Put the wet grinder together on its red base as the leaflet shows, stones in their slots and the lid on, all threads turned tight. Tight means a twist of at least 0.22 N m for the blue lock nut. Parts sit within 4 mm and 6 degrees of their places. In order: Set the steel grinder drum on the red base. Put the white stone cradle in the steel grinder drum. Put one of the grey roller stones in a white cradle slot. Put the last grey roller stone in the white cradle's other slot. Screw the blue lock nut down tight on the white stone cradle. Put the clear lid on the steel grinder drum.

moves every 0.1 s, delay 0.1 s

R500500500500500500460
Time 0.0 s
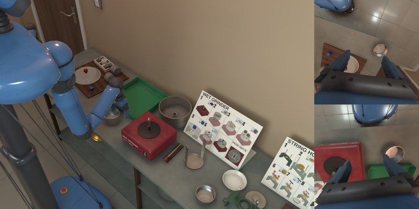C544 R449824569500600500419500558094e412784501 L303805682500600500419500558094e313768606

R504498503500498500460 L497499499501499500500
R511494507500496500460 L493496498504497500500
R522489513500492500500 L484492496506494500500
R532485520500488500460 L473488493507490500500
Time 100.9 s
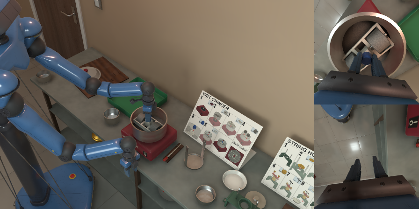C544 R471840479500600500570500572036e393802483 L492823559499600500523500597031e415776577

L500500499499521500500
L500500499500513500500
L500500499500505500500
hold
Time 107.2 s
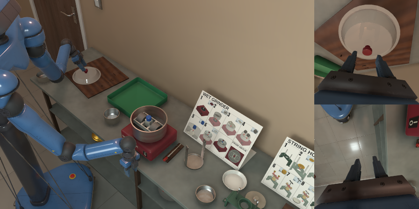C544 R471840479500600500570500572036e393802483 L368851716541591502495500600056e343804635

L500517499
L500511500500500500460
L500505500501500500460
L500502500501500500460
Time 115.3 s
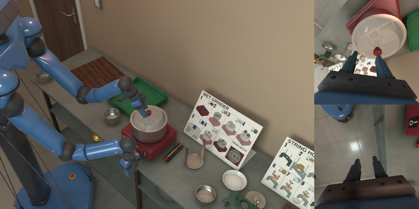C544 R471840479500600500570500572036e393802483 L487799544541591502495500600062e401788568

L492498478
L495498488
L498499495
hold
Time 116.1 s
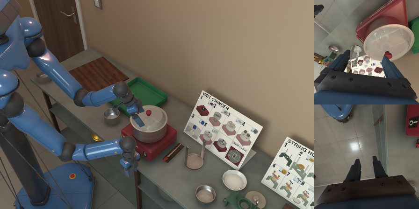C544 R471840479500600500570500572036e393802483 L484798535541591502495500600094e400787564

hold
hold
hold
hold
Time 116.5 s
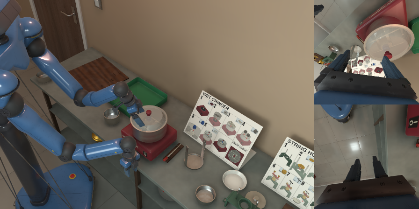C544 R471840479500600500570500572036e393802483 L484798535541591502495500600094e400787564

done
